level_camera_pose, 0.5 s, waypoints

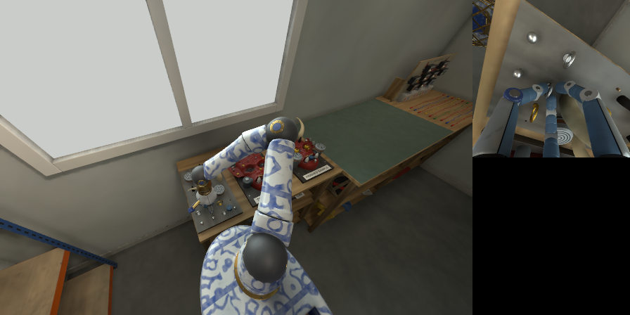R -134 727 364, 0 100 1, -43 -1 90, 15, tips 0 -14 147, 14 8 147, -14 8 147. Base. Camera 1612, 0 72 69, 100 0 0
R467682341500600501457499590015t500500500i500500500m500500500 B500500500

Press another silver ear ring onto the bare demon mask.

R467682341500600501457499590000t500509500i492495500m508495500
